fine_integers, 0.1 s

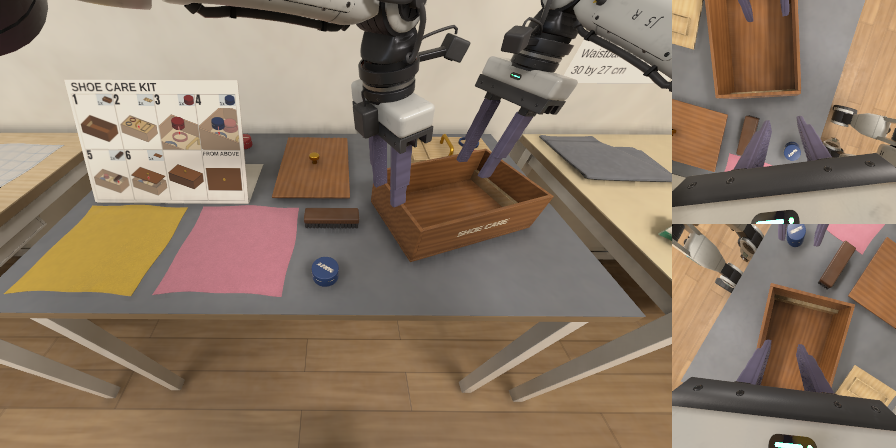R 587 -273 192, -7 16 -98, 92 40 0, 48. L 508 -92 191, 7 -16 -99, -92 -40 0, 48. Base. Head 0 46. Camera 150 0 473, 69 0 -72, 0 -100 0
58708,-27268,19161,-16399,-24995,-1497,4797,50801,-9240,19149,25435,-16665,2221,4794,0,0,0,-3,8040

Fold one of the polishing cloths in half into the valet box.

58694,-27130,19150,-16430,-24975,-1500,4797,50884,-9163,19148,25431,-16663,2215,4794,997,94,1022,-4,8039
